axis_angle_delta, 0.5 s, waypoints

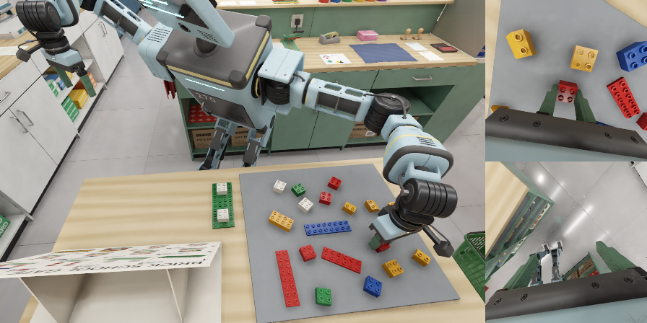R 434 -313 220, 0 0 -100, 0 -100 0, 110. L 380 686 23, 1 -1 -100, 72 -70 2, 31. Base. Camera 789 495 625, -60 -33 -73, -49 87 0

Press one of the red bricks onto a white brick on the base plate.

right position: 0.0 0.0 0.0
left position: 0.2 -0.8 3.2; gripper: 0.1
base: 0.0 0.0 0.0
